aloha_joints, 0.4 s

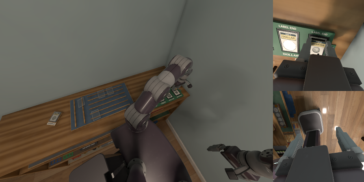R joints -3 -11 24 126 0 41 3, 304 -175 192, 0 0 -100, 0 -100 0, 94. L joints 12 49 17 70 0 45 70, 544 292 40, 0 0 -100, 99 -14 0, 40. Torso joints 731. Base. Head 59 56. Camera -21 61 735, 29 47 -83, 85 -52 0
[0.211, 0.855, 0.289, 1.219, -0.001, 0.777, 1.218, 0.42, -0.056, -0.189, 0.412, 2.202, 0.000, 0.716, 0.056, 1.00, 0.731, 0.000, 0.000, 0.000, 1.024, 0.983]

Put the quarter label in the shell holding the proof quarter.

[0.208, 0.870, 0.299, 1.218, -0.001, 0.753, 1.220, 0.40, -0.056, -0.189, 0.412, 2.203, 0.000, 0.716, 0.056, 1.00, 0.731, 0.000, 0.000, 0.000, 1.023, 0.983]
